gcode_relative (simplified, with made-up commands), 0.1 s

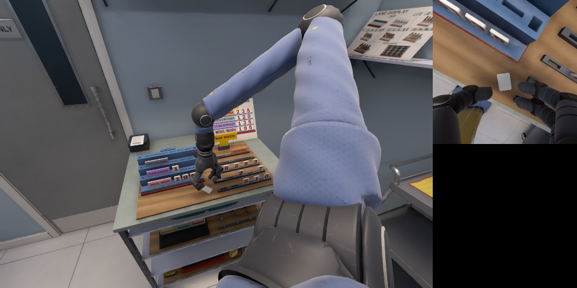R 494 -490 913, -1 0 -100, -13 -99 1, 42, tips 0 -33 159, 15 32 160, -15 31 160. Base. Head -51 33. Camera 110 -78 1516, 52 -65 -55, -78 -62 0

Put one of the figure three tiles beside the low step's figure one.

G91 G1 X0.2 Y0.3 Z-2.3 A0.0 B-0.2 C1.9 S42.6
